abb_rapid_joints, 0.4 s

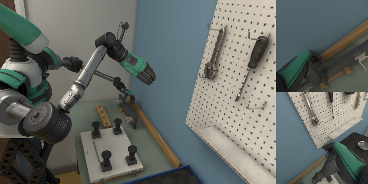R joints 95 46 -57 104 -113 86 -73, 534 -109 576, 34 66 -67, 82 -56 -13, 96, tips 15 -12 123, 21 106 124, 4 106 125, -13 107 122, -28 104 102. L joints 56 60 -75 65 63 -36 31, 570 469 83, 0 -1 -100, -97 -24 0, 46, tips 15 -16 124, 21 -77 125, 4 -78 125, -12 -78 122, -28 -80 109. Torso joints 448. Base. Camera 384 -870 852, 17 88 -44, 98 -13 11
T_ROB_R: MoveAbsJ [94.6,45.6,-56.9,103.9,-113.5,85.5,-73.2], vmax, fine, tool0;
T_ROB_R: g_MoveTo 96.0;
T_ROB_R: Set_thumb [14.9,-12.0,123.1];
T_ROB_R: Set_index [21.1,105.7,124.2];
T_ROB_R: Set_middle [3.9,106.3,125.3];
T_ROB_R: Set_ring [-12.5,106.7,121.6];
T_ROB_R: Set_little [-28.1,104.4,102.2];
T_ROB_L: MoveAbsJ [56.4,59.7,-75.4,65.3,62.6,-35.5,30.7], vmax, fine, tool0;
T_ROB_L: g_MoveTo 45.7;
T_ROB_L: Set_thumb [15.0,-16.5,124.3];
T_ROB_L: Set_index [20.8,-76.7,125.5];
T_ROB_L: Set_middle [3.8,-77.5,125.2];
T_ROB_L: Set_ring [-12.4,-77.6,121.8];
T_ROB_L: Set_little [-27.8,-79.9,109.3];
Set_torso [447.8];
Set_base [0.0,0.0,0.0];

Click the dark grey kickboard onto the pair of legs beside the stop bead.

T_ROB_R: MoveAbsJ [94.6,45.6,-56.9,104.0,-113.5,85.5,-73.1], vmax, fine, tool0;
T_ROB_L: MoveAbsJ [53.7,53.7,-77.8,56.0,63.6,-28.9,29.2], vmax, fine, tool0;
T_ROB_L: g_MoveTo 31.1;
T_ROB_L: Set_thumb [15.1,-23.6,124.3];
T_ROB_L: Set_index [20.8,-68.2,125.5];
T_ROB_L: Set_middle [3.8,-69.0,125.2];
T_ROB_L: Set_ring [-12.4,-68.7,121.8];
T_ROB_L: Set_little [-27.8,-71.3,109.3];
Set_base [-0.1,0.2,0.0];
